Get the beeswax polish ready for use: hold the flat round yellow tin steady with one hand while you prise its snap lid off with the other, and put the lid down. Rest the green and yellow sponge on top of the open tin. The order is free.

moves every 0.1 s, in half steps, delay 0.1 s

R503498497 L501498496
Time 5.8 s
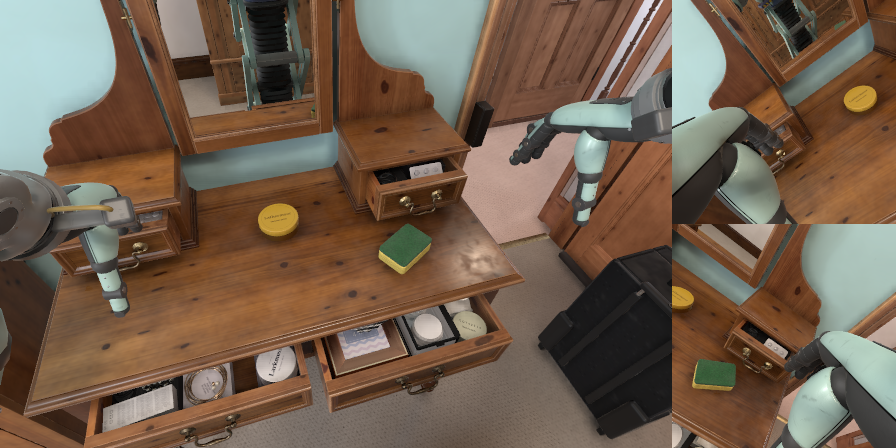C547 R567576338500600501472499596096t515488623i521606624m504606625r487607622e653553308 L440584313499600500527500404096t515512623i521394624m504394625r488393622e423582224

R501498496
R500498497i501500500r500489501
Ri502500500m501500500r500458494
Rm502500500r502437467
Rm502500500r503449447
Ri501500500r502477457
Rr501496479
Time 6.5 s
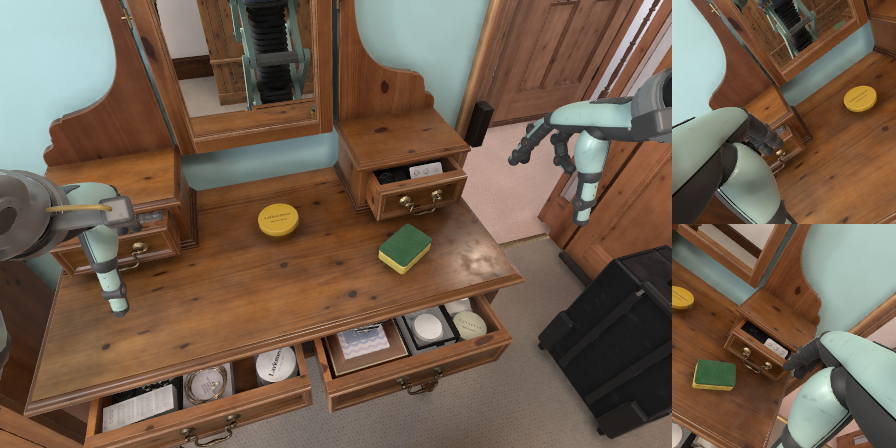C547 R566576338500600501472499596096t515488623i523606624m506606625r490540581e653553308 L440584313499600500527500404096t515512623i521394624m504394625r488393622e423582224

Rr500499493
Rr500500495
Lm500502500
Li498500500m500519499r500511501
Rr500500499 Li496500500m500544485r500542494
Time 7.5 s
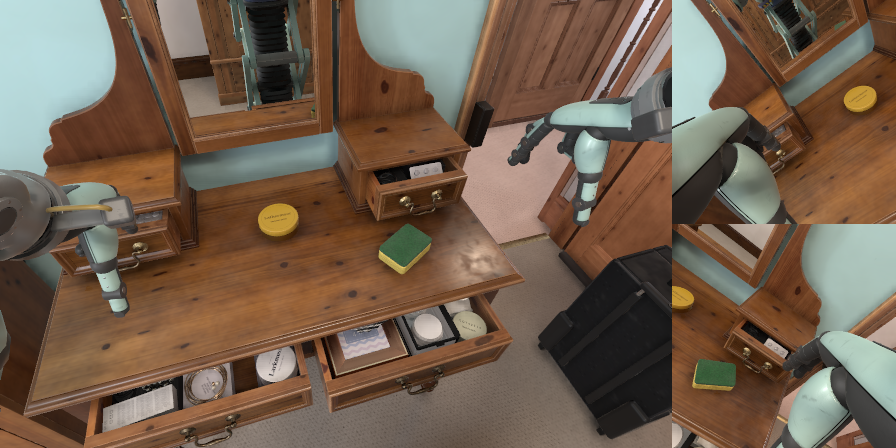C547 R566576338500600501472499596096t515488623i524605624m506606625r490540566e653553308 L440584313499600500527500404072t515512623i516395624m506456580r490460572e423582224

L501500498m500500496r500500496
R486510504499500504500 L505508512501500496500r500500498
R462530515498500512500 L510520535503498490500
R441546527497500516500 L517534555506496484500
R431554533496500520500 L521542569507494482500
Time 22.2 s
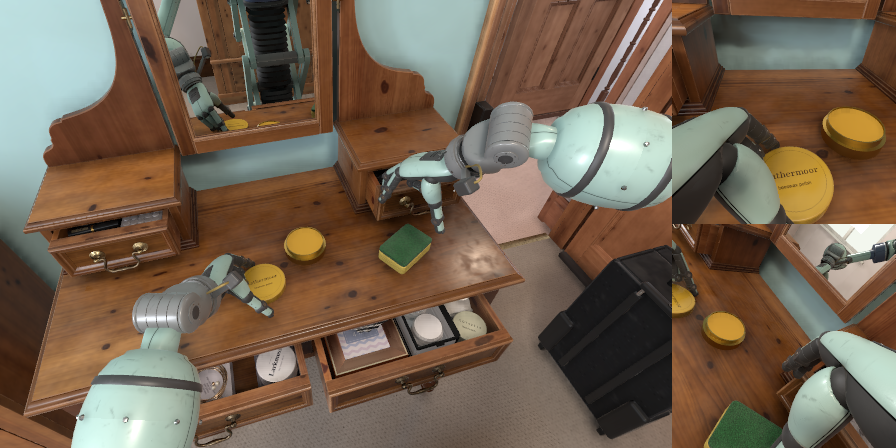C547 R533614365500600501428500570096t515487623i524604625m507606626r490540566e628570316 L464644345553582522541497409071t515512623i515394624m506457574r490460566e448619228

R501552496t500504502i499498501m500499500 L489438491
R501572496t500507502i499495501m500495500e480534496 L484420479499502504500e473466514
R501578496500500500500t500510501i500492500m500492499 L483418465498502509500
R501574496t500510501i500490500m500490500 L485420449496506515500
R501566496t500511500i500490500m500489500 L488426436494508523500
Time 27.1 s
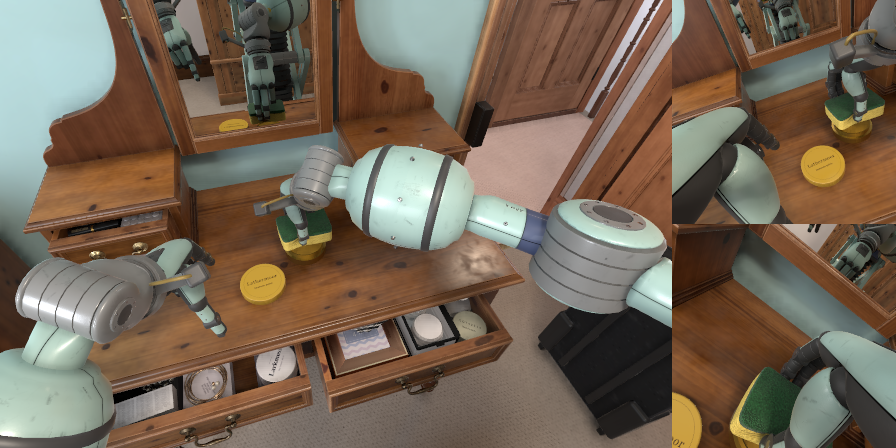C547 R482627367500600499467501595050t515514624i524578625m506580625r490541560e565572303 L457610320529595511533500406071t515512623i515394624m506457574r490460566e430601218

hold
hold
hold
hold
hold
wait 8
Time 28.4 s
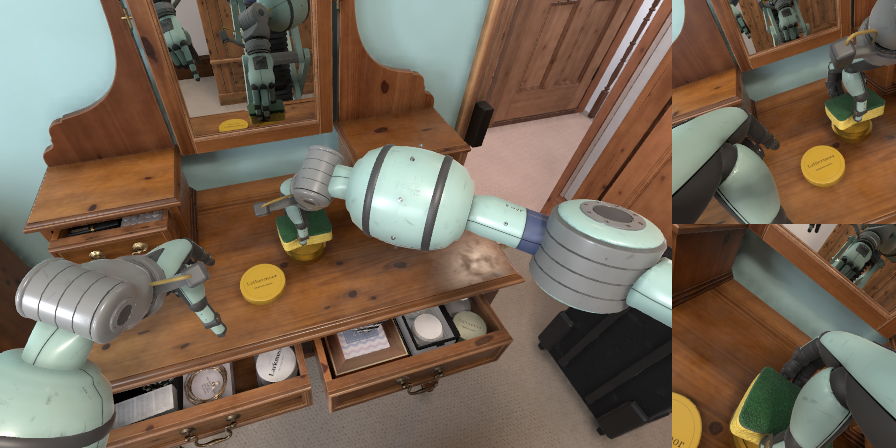C547 R482627367500600499467501595050t515514624i524578625m506580625r490541560e565572303 L457610320529595511533500406071t515512623i515394624m506457574r490460566e430601218

R506512492
R509528492
R509530492
R509520492
R508508491t500501500i500502501m500502500r500500501
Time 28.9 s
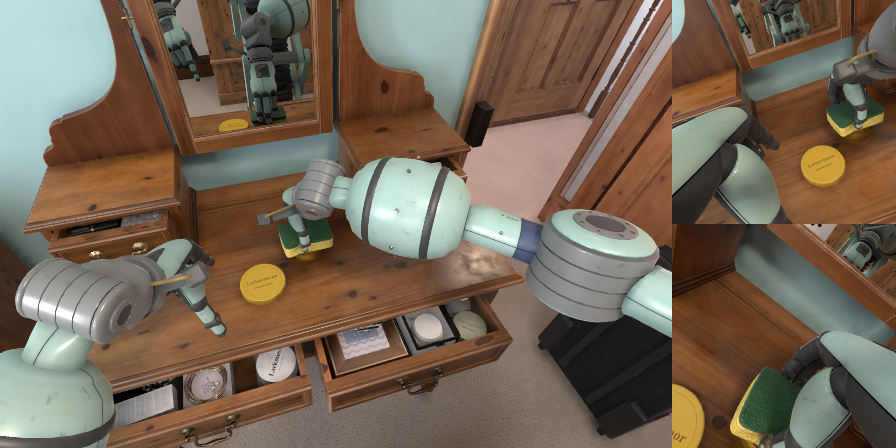C547 R483633367500600499467501594050t515514624i524578625m506580625r490541560e564575302 L457610320529595511533500406071t515512623i515394624m506457574r490460566e430601218

Rt500491500i500510501m500510500r500499504
Rt500485500i500515500m500514500r500499505
Rt500486500i500514500m500513500r500499505
Ri500508500m500507500
Rt500497500r500500501
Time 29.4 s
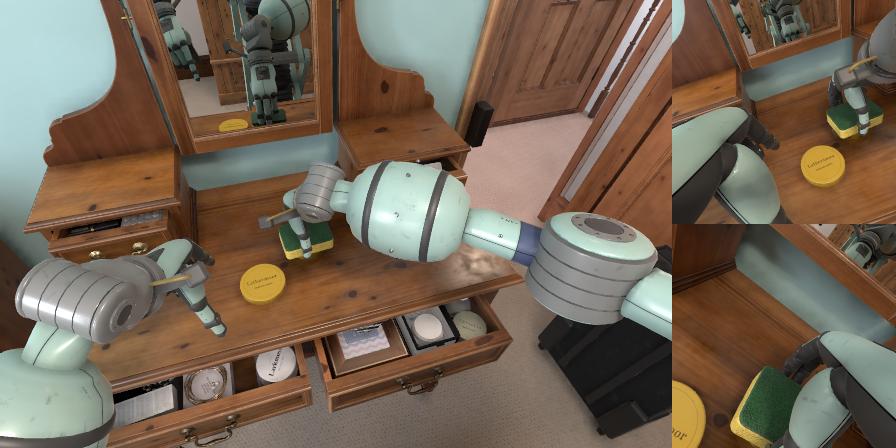C547 R483634367500600499467501595082t515498625i524596626m506595625r490540566e564575302 L457610320529595511533500406071t515512623i515394624m506457574r490460566e430601218

hold
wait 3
R506466492t500498500i500502500m500502500
R508438491t500495500i500505500m500505500
R517428483t500492499i500507499m500509500e516470516
R529436475t500492498i500507498m500509500e534466525
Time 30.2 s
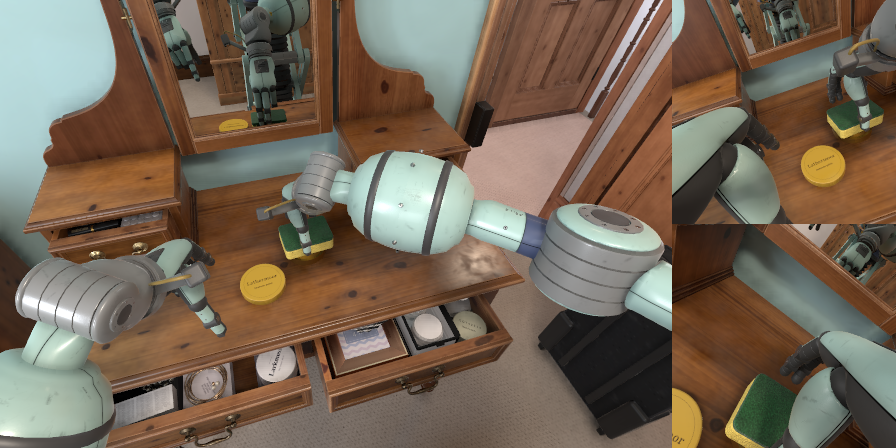C547 R483626367500600499467501595090t515494625i524600626m506599625r490540566e568571306 L457610320529595511533500406071t515512623i515394624m506457574r490460566e430601218

R540440468e548466530
R553446455e563476531
R559450448e569486526
R562452445e566488521
R558454449e554484516
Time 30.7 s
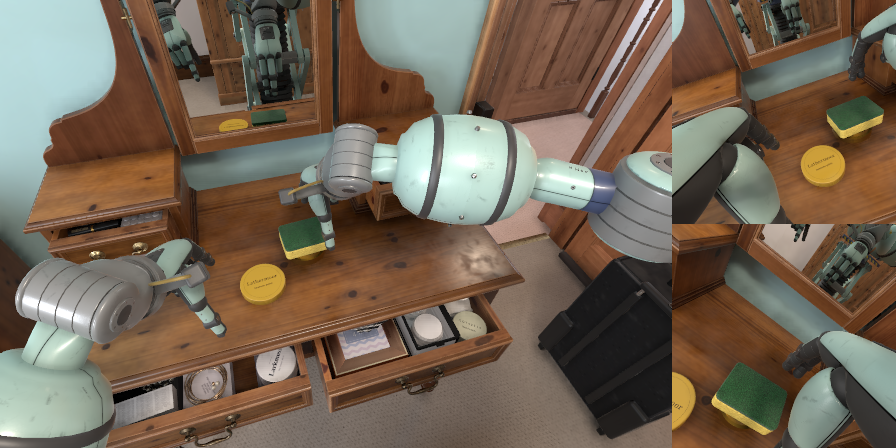C547 R496611357500600500467500594096t515488623i524605624m506606625r490540566e589563315 L457610320529595511533500406071t515512623i515394624m506457574r490460566e430601218

R550462456
R535472467
R517484483
hold
hold
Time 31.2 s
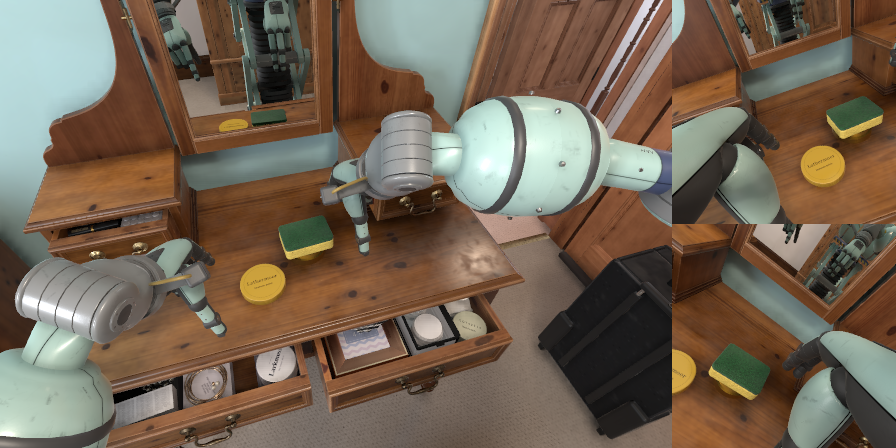C547 R505604349500600500467500595096t515488623i524606624m506606625r490540566e597561318 L457610320529595511533500406071t515512623i515394624m506457574r490460566e430601218

hold
hold
hold
hold
hold
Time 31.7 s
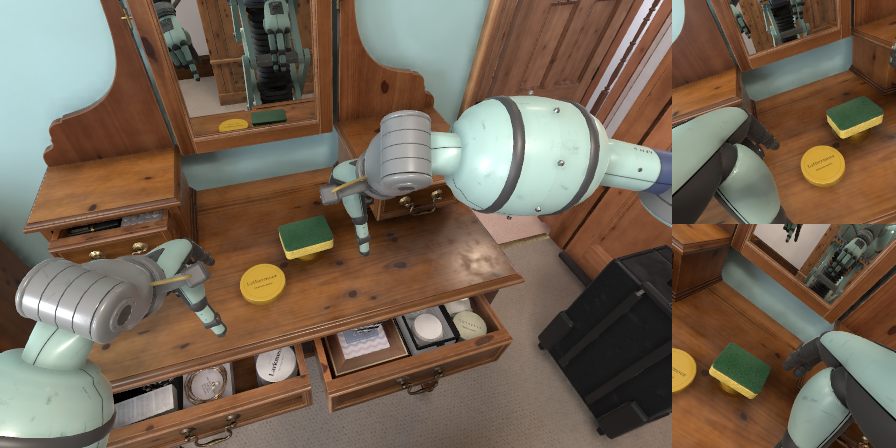C547 R505604349500600499467501594096t515488623i524606624m506606625r490540566e597561318 L457610320529595511533500406071t515512623i515394624m506457574r490460566e430601218

hold
hold
hold
hold
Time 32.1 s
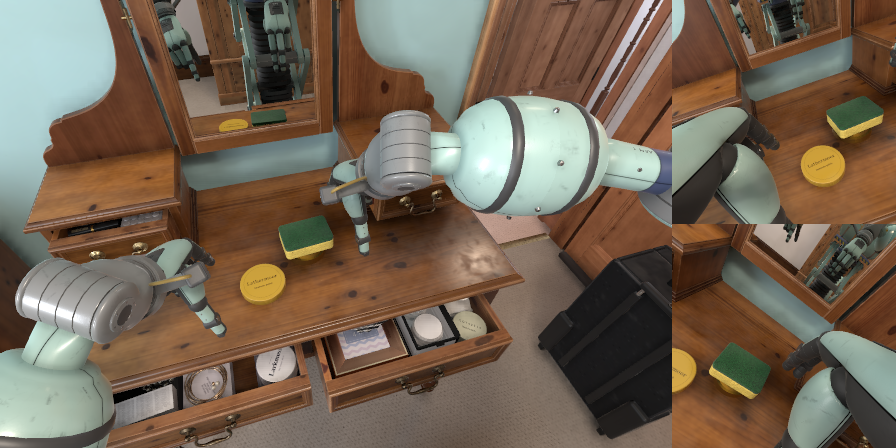C547 R505604349500600499467501595096t515488623i524606624m506606625r490540566e597561318 L457610320529595511533500406071t515512623i515394624m506457574r490460566e430601218

hold
hold
hold
hold
hold
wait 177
done
